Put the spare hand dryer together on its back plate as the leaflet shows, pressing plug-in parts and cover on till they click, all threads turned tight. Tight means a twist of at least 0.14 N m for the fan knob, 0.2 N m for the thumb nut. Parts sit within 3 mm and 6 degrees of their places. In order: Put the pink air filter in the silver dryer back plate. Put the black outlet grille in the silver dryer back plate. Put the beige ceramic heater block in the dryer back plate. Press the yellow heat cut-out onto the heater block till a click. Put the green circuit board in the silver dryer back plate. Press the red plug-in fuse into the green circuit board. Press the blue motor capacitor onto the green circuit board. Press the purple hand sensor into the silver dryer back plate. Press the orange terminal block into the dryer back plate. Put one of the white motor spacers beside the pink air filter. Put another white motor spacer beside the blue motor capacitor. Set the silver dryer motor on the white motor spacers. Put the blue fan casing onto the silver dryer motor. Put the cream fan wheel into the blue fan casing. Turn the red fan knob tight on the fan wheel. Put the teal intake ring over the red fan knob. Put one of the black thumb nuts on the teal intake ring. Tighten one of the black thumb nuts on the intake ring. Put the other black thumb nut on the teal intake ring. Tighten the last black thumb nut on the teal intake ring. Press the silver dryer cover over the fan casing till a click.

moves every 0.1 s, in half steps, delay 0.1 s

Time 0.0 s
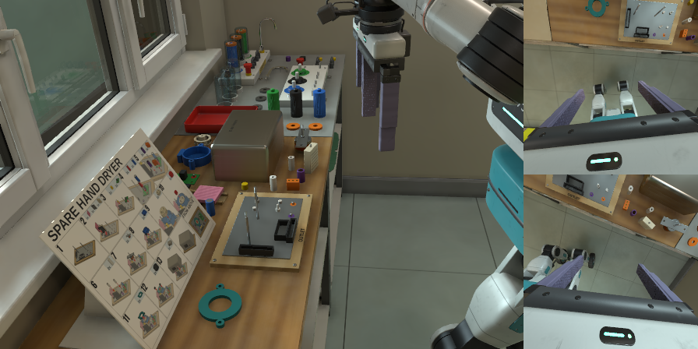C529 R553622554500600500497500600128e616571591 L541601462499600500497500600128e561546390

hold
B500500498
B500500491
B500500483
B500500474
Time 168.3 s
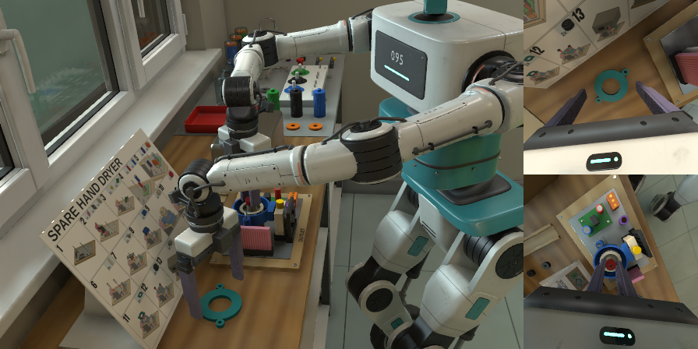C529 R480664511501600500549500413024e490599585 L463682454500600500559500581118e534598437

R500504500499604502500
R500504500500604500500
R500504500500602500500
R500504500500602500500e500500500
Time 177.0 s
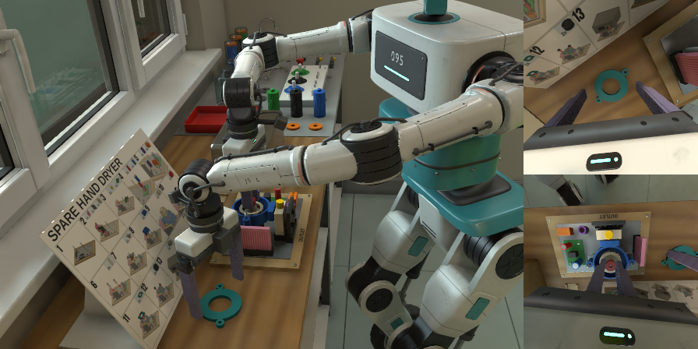C529 R480665511500600499446500416024e491601586 L463682454500600500559500581118e534598437

R499502502500600500500
R499502502500586500500
R499502502500564500500
R499502502500536500500
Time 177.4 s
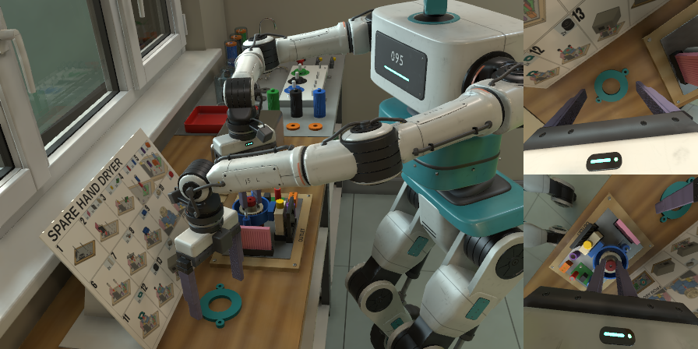C529 R480665511500600499405500469024e491602585 L463682454500600500559500581118e534598437

hold
hold
R499502502500500500510
hold
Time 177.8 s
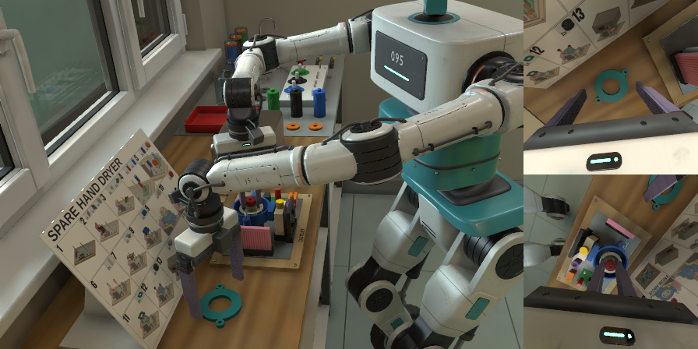C529 R480665511500600500402500479024e491602585 L463682454500600500559500581118e534598437

hold
hold
R501498498500494500500
R503498499500474500500
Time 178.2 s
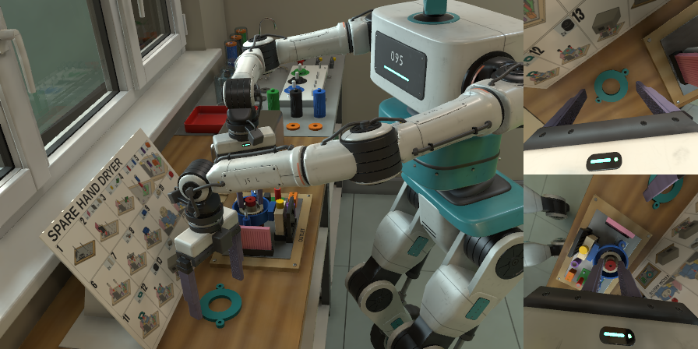C529 R480665511500600500403500477034e491602585 L463682454500600500559500581118e534598437

R500498500500450500500
R500498500500424500500
R500500500500406500500
R500500500500400500500
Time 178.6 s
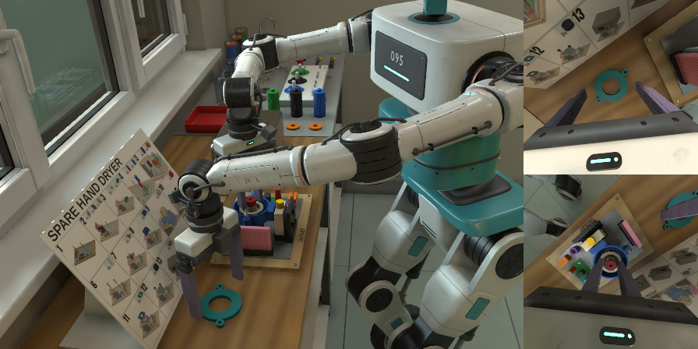C529 R480665511500600500428500431034e491601585 L463682454500600500559500581118e534598437

R500500500500398500500
R500500500500398500500
R500500500500398500500
R500500500500398500500
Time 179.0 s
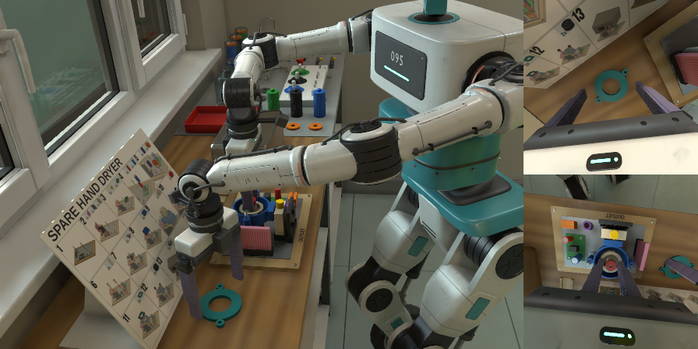C529 R480665511500600500497500400034e491600585 L463682454500600500559500581118e534598437

R501500498500398500500
R501500498500398500500
R500500500500398500500
R500500500500398500500
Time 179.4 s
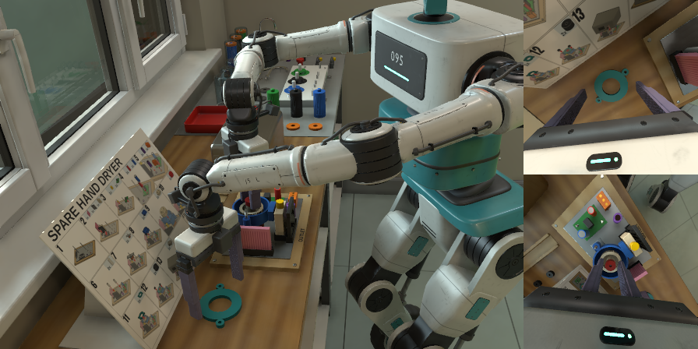C529 R480665511500600500568500427034e490599585 L463682454500600500559500581118e534598437

R500500500500398500500
R500500500500398500500
R499500502500398500500
R499500502500398500500
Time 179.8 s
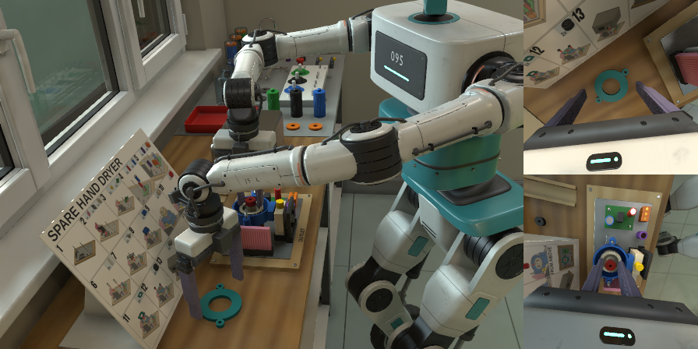C529 R480665511500600501600500495034e490598585 L463682454500600500559500581118e534598437

R500500500500398500500
R500500500500398500500
R500500500500398500500
R500500500501398498500
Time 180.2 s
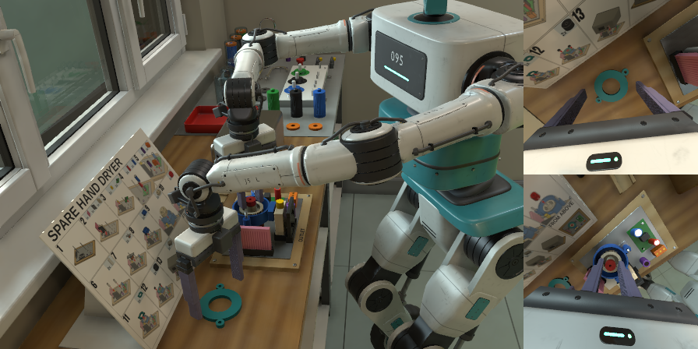C529 R480665511499600500575500567034e490598585 L463682454500600500559500581118e534598437

R500500500501398498500
R500500500500398500500
R500500500500398500500
R500500500500398500500
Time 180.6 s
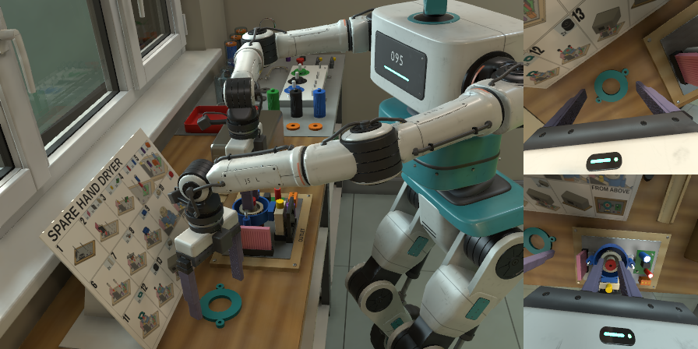C529 R480665511500600500516500599034e490597585 L463682454500600500559500581118e534598437

R500500500500398500500
R500500500500398500500
R500500500500402500500
R500500500500416500500
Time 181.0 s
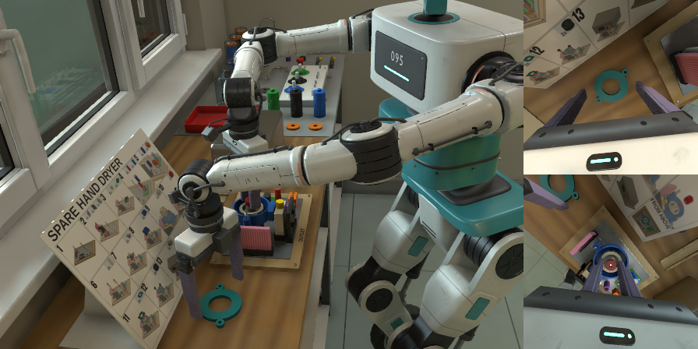C529 R480665511500600500436500577034e490597586 L463682454500600500559500581118e534598437

R500500500500436500500
R500500500500464500500
hold
hold
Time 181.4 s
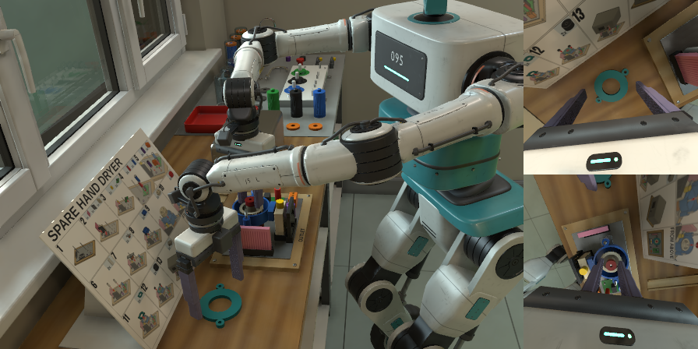C529 R480665511500600500415500553034e490596586 L463682454500600500559500581118e534598437

R498500499500502500480
hold
R500500500
hold
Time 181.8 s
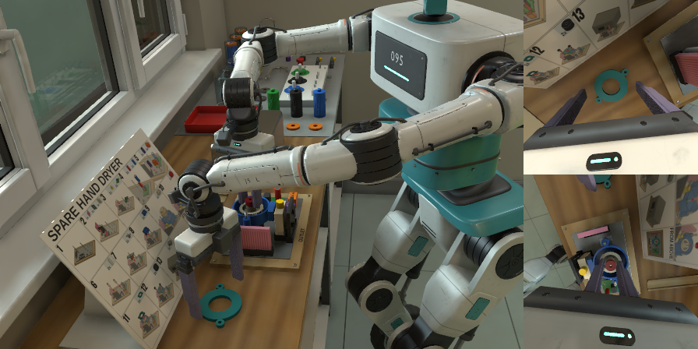C529 R480665511500600500416500554024e490596585 L463682454500600500559500581118e534598437

R500500500500504500500
R500500500500524500500
R500500500500550500500
R500500500500576500500
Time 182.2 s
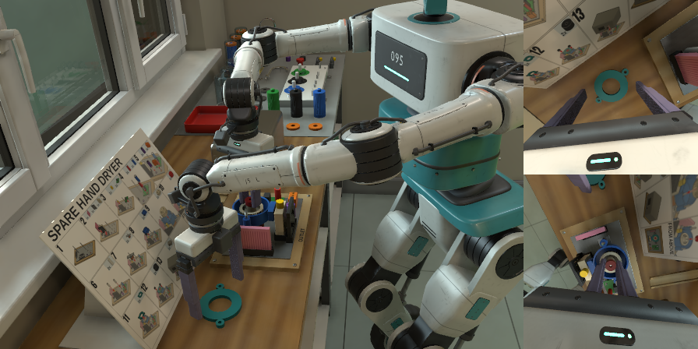C529 R480665511500600500428500569024e490597585 L463682454500600500559500581118e534598437

R500500500500592500500e500496500
R502500501500600500500
R502500501500602500500
R500500500500602500500
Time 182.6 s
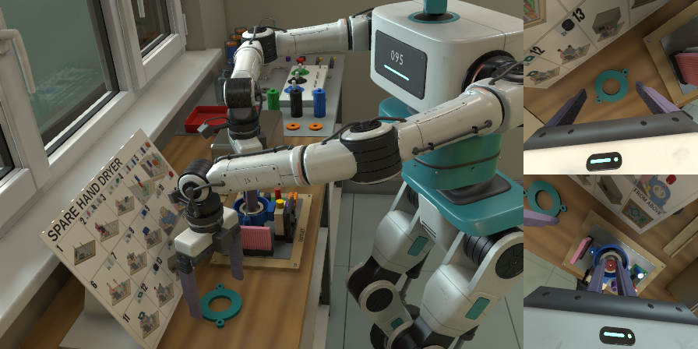C529 R480665511499600500493500600024e490596585 L463682454500600500559500581118e534598437

R500500500500602500500
R500500500500602500500
R500500500500602500500
R500500500500602500500
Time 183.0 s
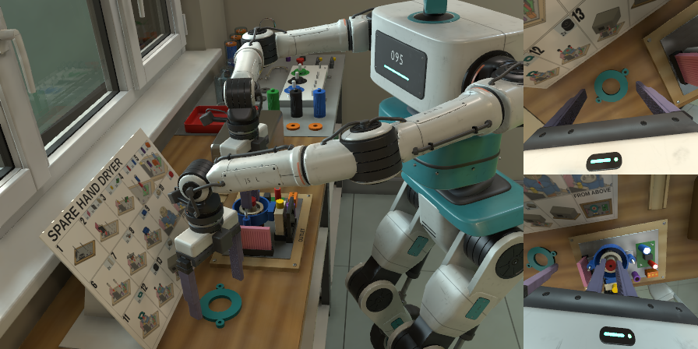C529 R480665511500600500564500576024e490597585 L463682454500600500559500581118e534598437

R500500500500602500500
R500500500500602500500
R500500500500602500500
R500500500500602500500
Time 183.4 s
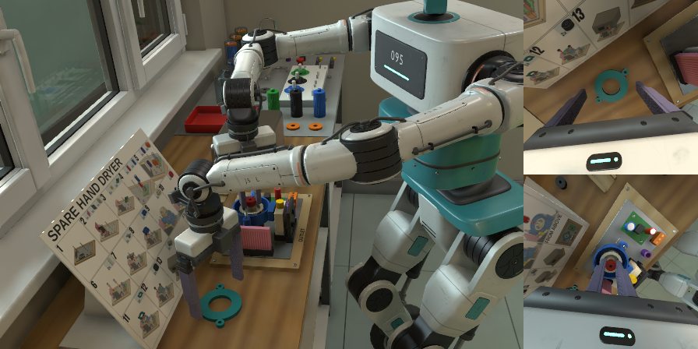C529 R480665511500600500600500510024e490598585 L463682454500600500559500581118e534598437

R500500500500602500500
R500500500500602500500
R500500500500602500500
R500500500500602500500e500498504
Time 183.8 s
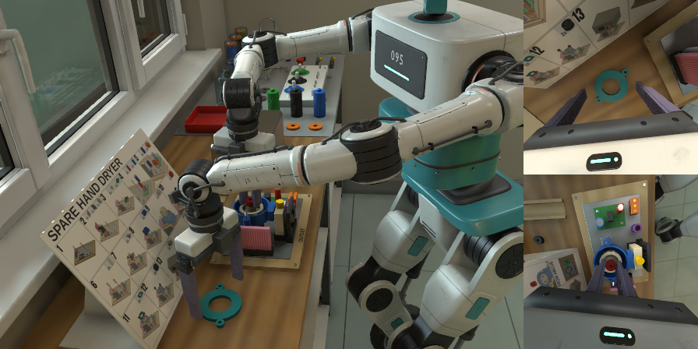C529 R480665511500600500578500437024e491599585 L463682454500600500559500581118e534598437

R500500500500602500500
R500500500500602500500
R500500500500604500500
R500500500500604500500
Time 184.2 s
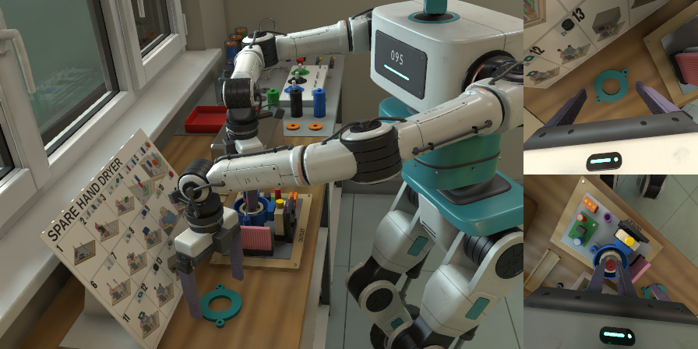C529 R480665511500600500511500401024e491600585 L463682454500600500559500581118e534597437

R500500500500602500500
R500500500500602500500
R500500500500602500500
R500500500500602500500
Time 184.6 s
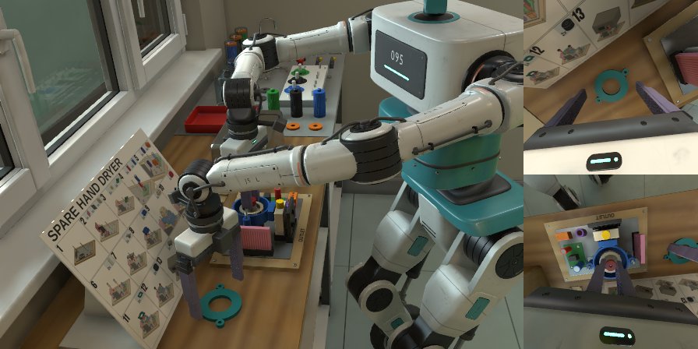C529 R480665511500600500438500421024e491601585 L463682454500600500559500581118e534598437

R500500500500598500500
R500500500500584500500
R500500500500564500500
R500500500500536500500
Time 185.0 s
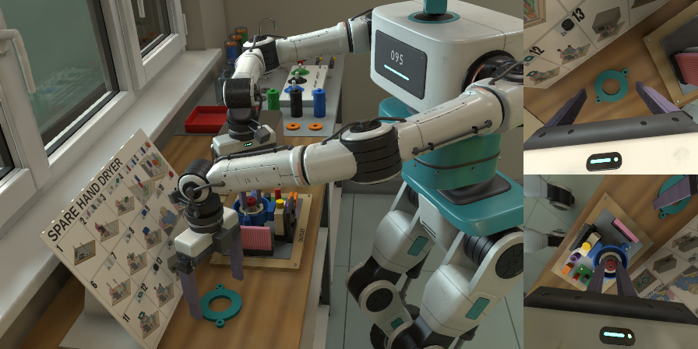C529 R480665511500600500404500473024e491602585 L463682454500600500559500581118e534598437

hold
hold
R500500500500500500510
hold
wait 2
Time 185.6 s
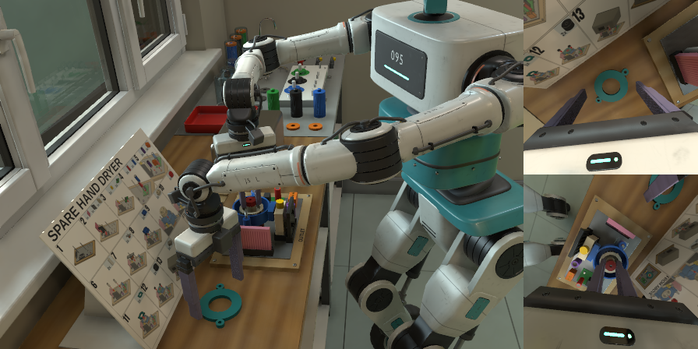C529 R480665511500600500402500478024e491602585 L463682454500600500559500581118e534597437

hold
hold
R500500500500496500500
R500500500500474500500
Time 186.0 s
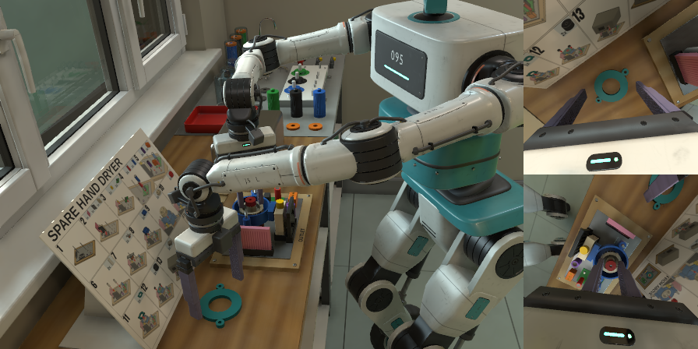C529 R480665511500600500403500478034e491602585 L463682454500600500559500581118e534597437

R500500500500450500500
R500498500500426500500
R500498500500406500500
R500500500500398500500
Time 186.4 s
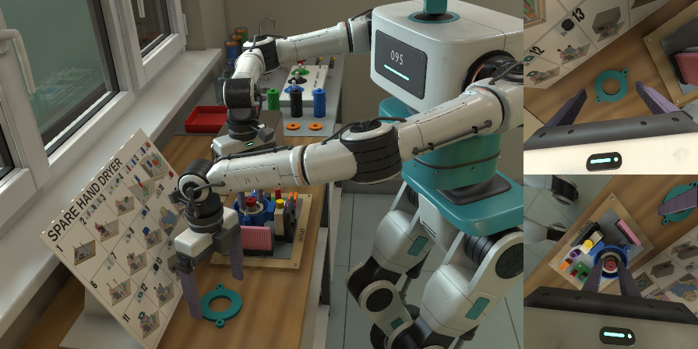C529 R480665511500600500422500438034e491601585 L463682454500600500559500581118e534597437

R500500500500398500500
R500500500500398500500
R500500500500398500500
R500500500500398500500
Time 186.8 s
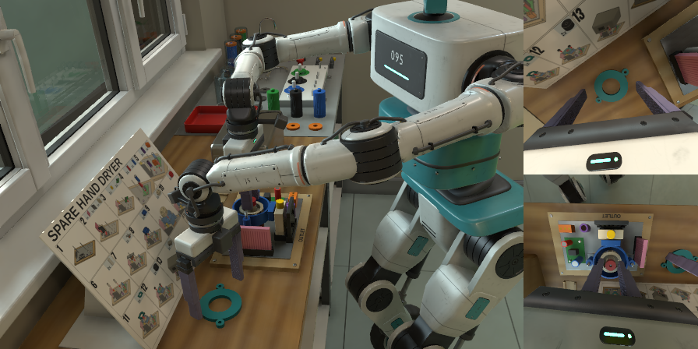C529 R480665511500600500488500401034e491600585 L463682454500600500559500581118e534597437

R500500500500398500500
R500500500498398499500
R500500500498398499500
R500500500500398500500
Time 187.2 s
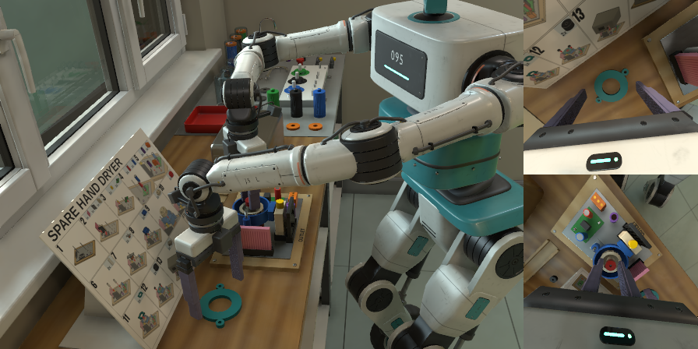C529 R480665511501600500561500421034e491599585 L463682454500600500559500581118e534597437

R500500500500398500500
R500500500500398500500
R499500502500398500500
R500500500500398500500
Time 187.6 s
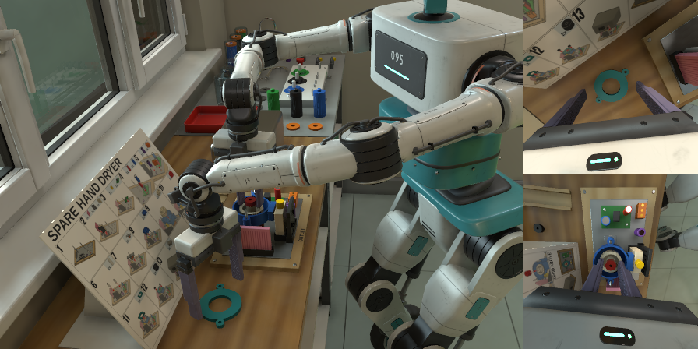C529 R480665511500600500599500486034e490598585 L463682454500600500559500581118e534597437

R500500500500398500500
R500500500500398500500
R500500500500398500500
R500500500500398500500
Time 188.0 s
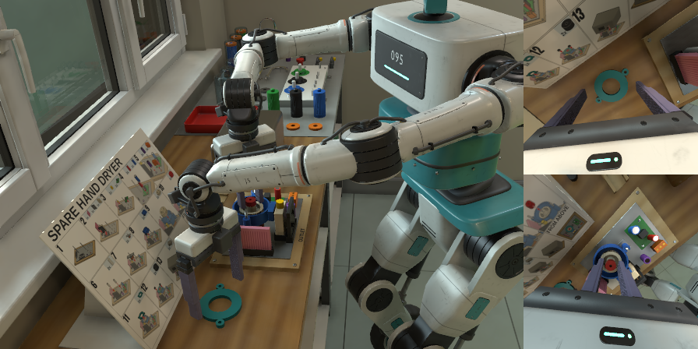C529 R480665511500600501580500559034e490598585 L463682454500600500559500581118e534597437

R500500500500398500500
R500500500500398500500
R500500500500398500500
R500500500500398500500
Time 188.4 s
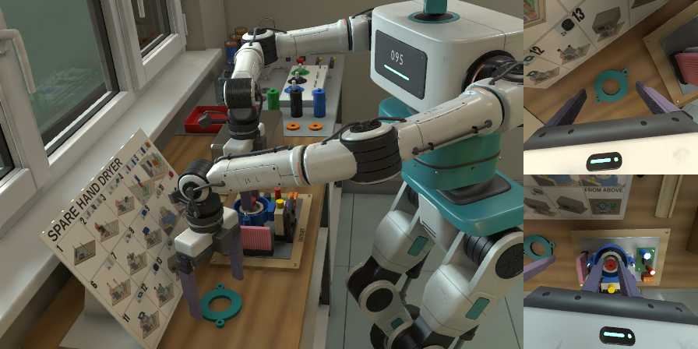C529 R480665511500600500516500599034e490597585 L463682454500600500559500581118e534597437

R500500500500398500500
R500500500500398500500
R500500500500402500500
R500500500500416500500
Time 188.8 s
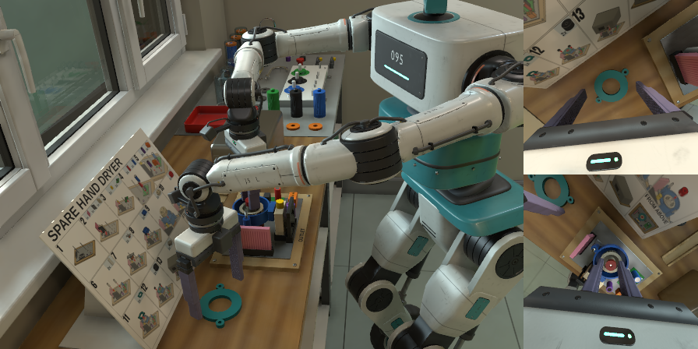C529 R480665511500600500442500582034e490597586 L463682454500600500559500581118e534597437

R500500500500436500500
R500500500500466500500
R500500500500488500500
hold
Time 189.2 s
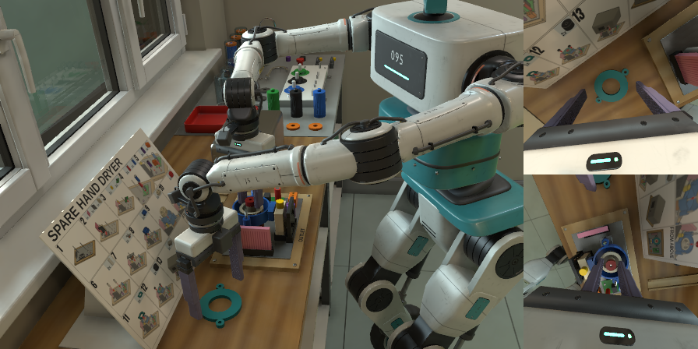C529 R480665511500600500415500553034e490596586 L463682454500600500559500581118e534597437

R500500500502502501480
hold
R500500500500500500500
hold
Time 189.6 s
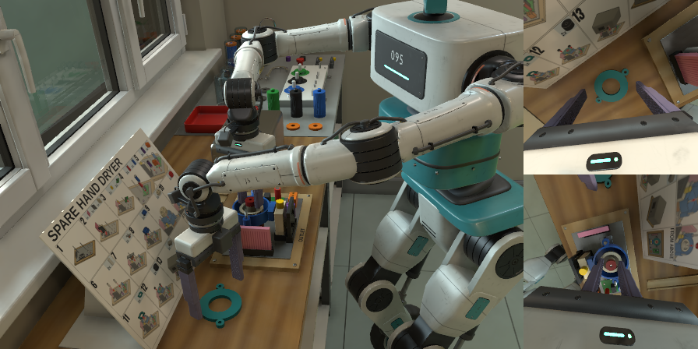C529 R480665511500600500415500553030e490596585 L463682454500600500559500581118e534597437

hold
hold
R500500500500504500500
R500500500500526500500
R500500500500550500500
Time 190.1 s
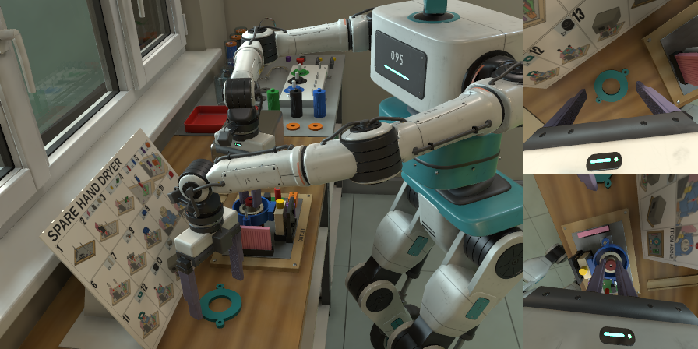C529 R480665511500600500417500556024e490596585 L463682454500600500559500581118e534597437

R500500500500576500500
R500500500500594500500
R500500500500600500500
R500500500500602500500e500498500
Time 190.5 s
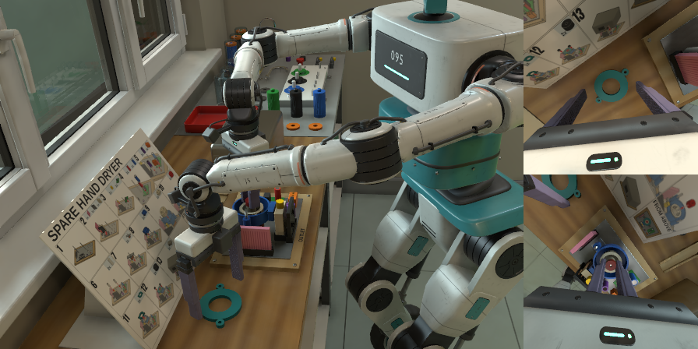C529 R480665511500600500464500593024e490597585 L463682454500600500559500581118e534597437

R500500500500602500500
R500500500500602500500
R500500500500602500500
R500500500500602500500
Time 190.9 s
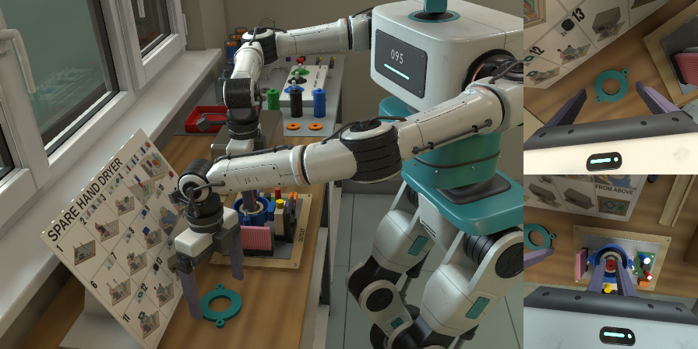C529 R480665511500600500540500592024e490597585 L463682454500600500559500581118e534597437

R500500500500602500500
R500500500500602500500
R500500500500602500500
R500500500500602500500
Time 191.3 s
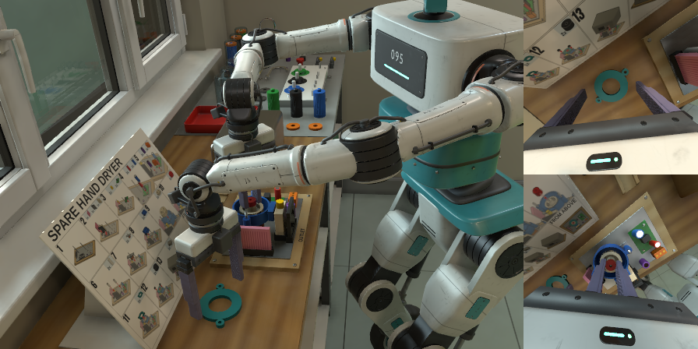C529 R480665511500600500588500547024e490598585 L463682454500600500559500581118e534597437

R500500500500604500500
R500500500500604500500e499494502
R500500500500602500500
R500500500500602500500
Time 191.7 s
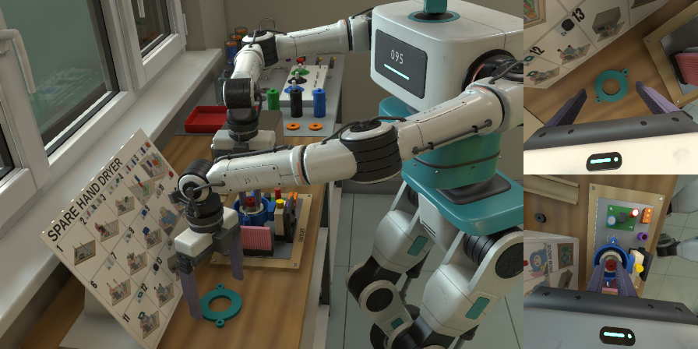C529 R480665511500600500592500462024e490598585 L463682454500600500559500581118e534598437

R500500500500602500500
R500500500500602500500
R500500500500602500500
R500500500500602500500
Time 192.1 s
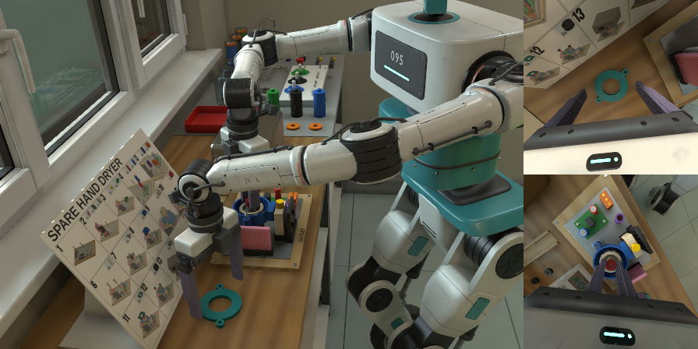C529 R480665511500600500548500412024e490599585 L463682454500600500559500581118e534598437

R500500500500602500500
R500500500500602500500
R500500500500602500500
R500500500500602500500
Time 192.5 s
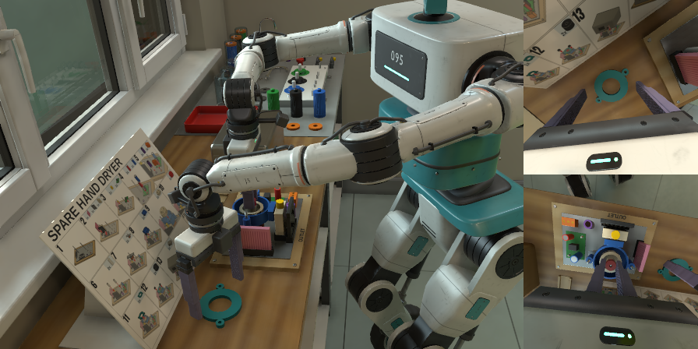C529 R480665511500600500464500407024e491600585 L463682454500600500559500581118e534598437

R500500500500602500500
R500500500500600500500
R500500500500586500500
R500500500500564500500
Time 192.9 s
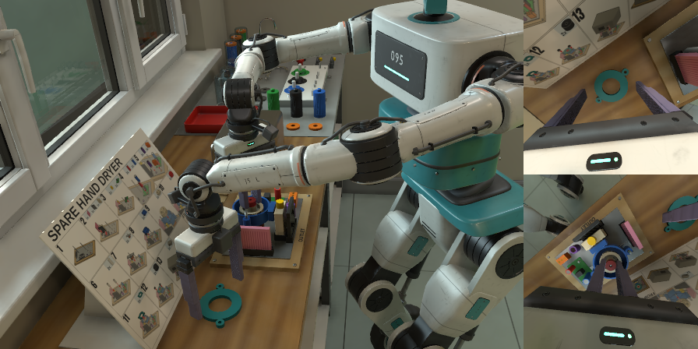C529 R480665511500600500410500457024e491601585 L463682454500600500559500581118e534598437

R500500500500536500500
hold
hold
R500500500500500500510
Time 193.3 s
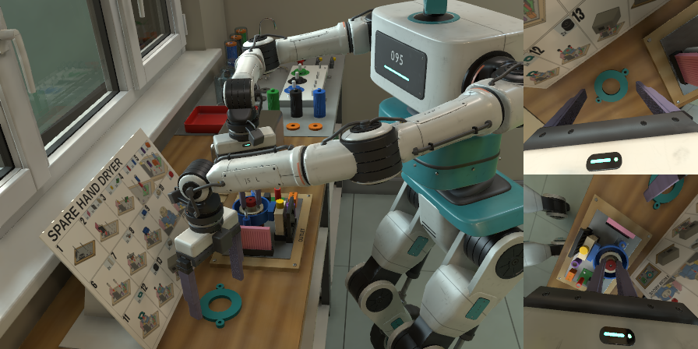C529 R480665511500600500402500479024e491602585 L463682454500600500559500581118e534598437

hold
hold
hold
R500500500500496500500
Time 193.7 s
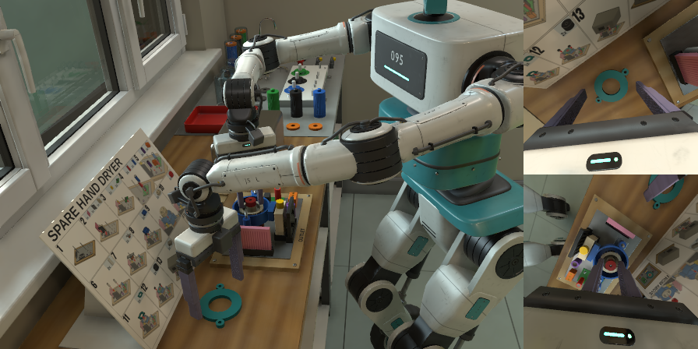C529 R480665511500600500402500479034e491602585 L463682454500600500559500581118e534598437

R500500500500474500500
R500498500500448500500
R500498500500424500500
R500500500500408500500
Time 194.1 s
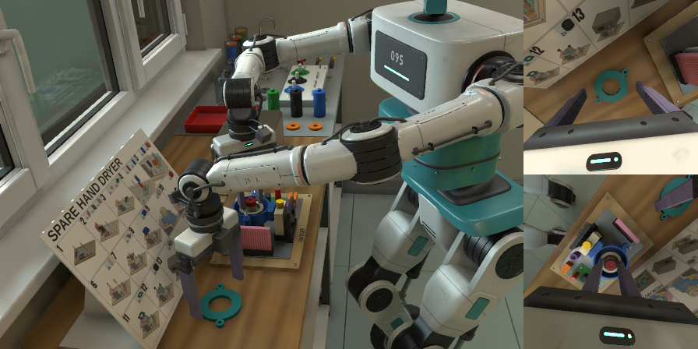C529 R480665511500600500416500445034e491601585 L463682454500600500559500581118e534598437

R500500500500400500500
R500500500500398500500
R500500500500398500500
R500500500500398500500
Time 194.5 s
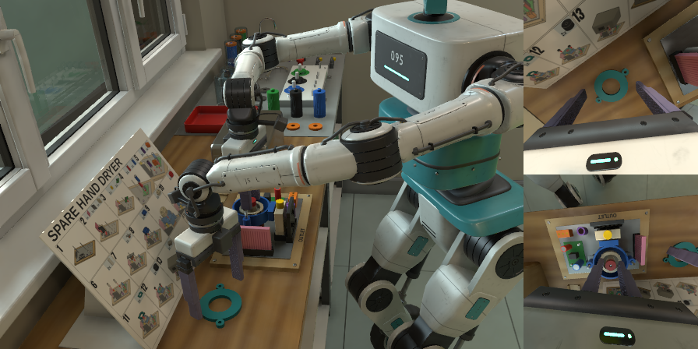C529 R480665511500600500478500403034e491600585 L463682454500600500559500581118e534598437

R500500500500398500500
R500500500498398499500
R500500500498398499500
R500500500500400500500
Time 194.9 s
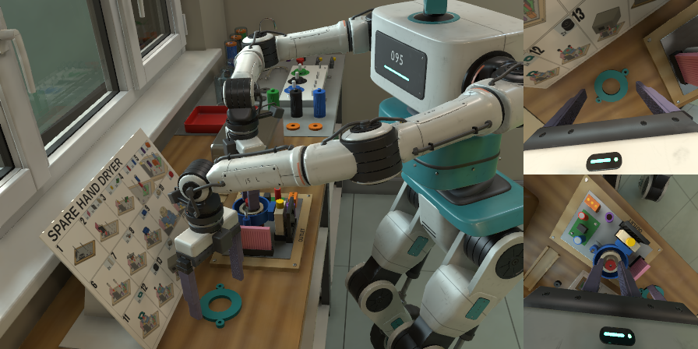C529 R480665511500600500552499415034e490599586 L463682454500600500559500581118e534598437

R500500500500400500500
R500500500500398500500
R499500502500398500500
R500500500500398500500
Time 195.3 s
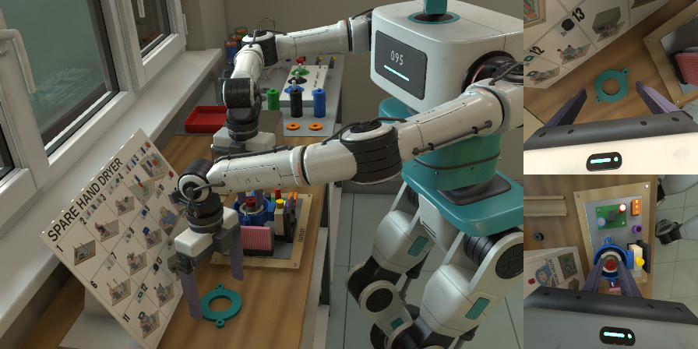C529 R480665511500600500594500466034e490599585 L463682454500600500559500581118e534598437

R500500500500398500500
R500500500500398500500
R500500500500398500500
R500500500500398500500
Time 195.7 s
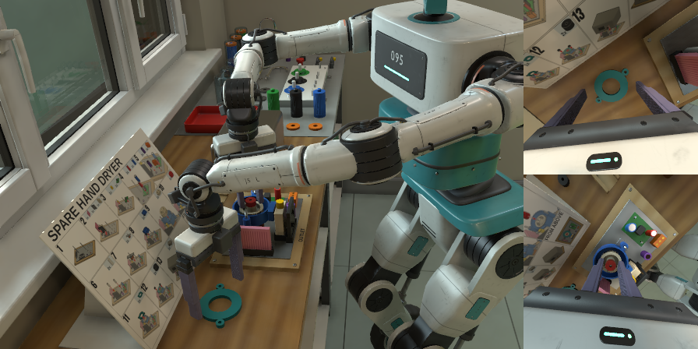C529 R480665511500600500587500550034e490598585 L463682454500600500559500581118e534598437

R500500500500398500500
R500500500500398500500
R500500500500398500500
R500500500500402500500
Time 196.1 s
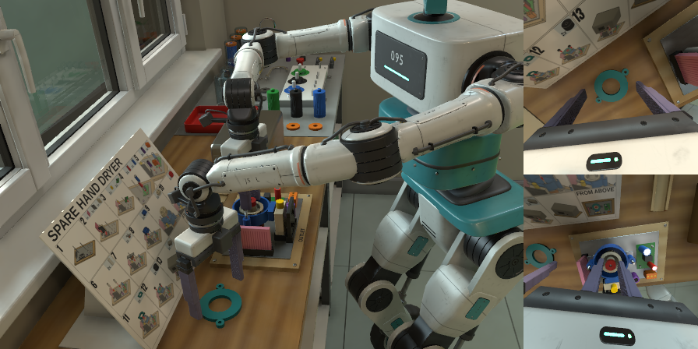C529 R480665511500600500526500596034e490597585 L463682454500600500559500581118e534598437

R500500500500416500500
R500500500500436500500
R500500500500466500500
R500500500500488500500
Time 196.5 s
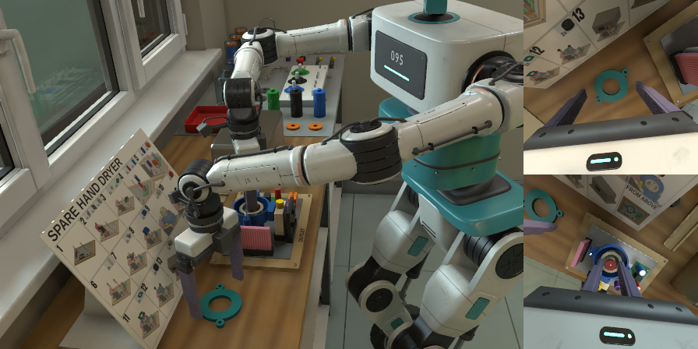C529 R480665511500600500479500598034e490597585 L463682454500600500559500581118e534598437

hold
R500500500500502500480
hold
hold
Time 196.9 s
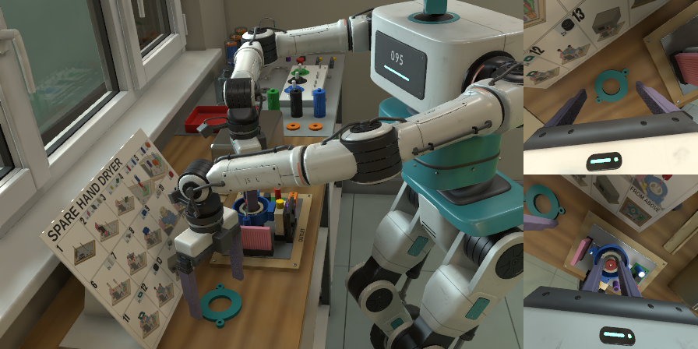C529 R480665511500600500479500598034e490597585 L463682454500600500559500581118e534598437

hold
hold
hold
R500500500500504500500
